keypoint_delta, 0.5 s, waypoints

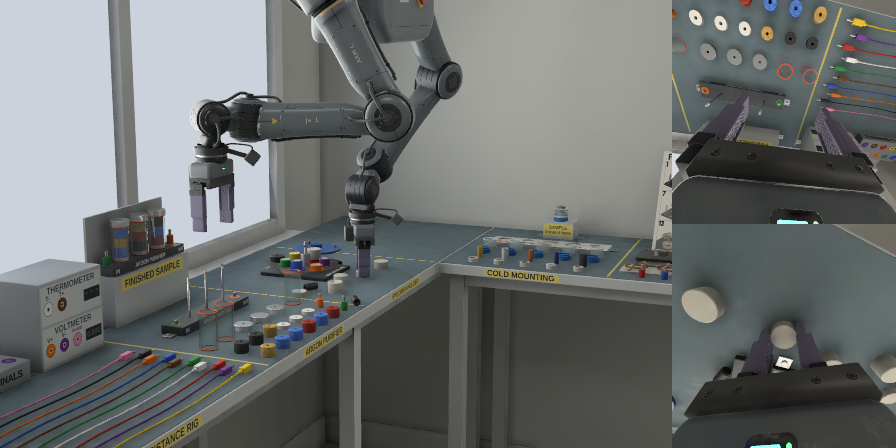R 63 646 2683, 0 100 0, 10 0 -100, 34. L -251 416 2158, 0 100 0, -42 0 -91, 94. Base. Camera 662, 0 19 98, 100 1 0

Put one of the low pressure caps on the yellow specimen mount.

R439453531494500489504500510 L500500500 B500500500
